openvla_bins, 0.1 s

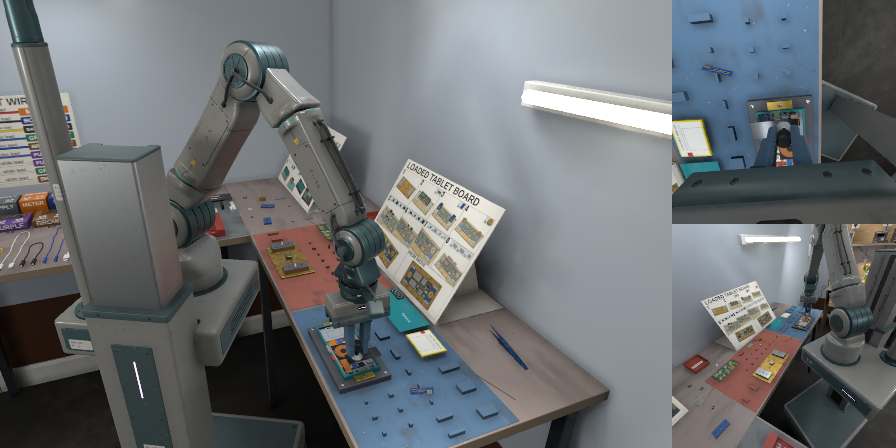R 40 234 863, 0 91 41, -93 15 -32, 17. Base. Camera 636, 0 -91 -41

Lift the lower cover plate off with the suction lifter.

140 128 128 128 128 128 0 128 128 128
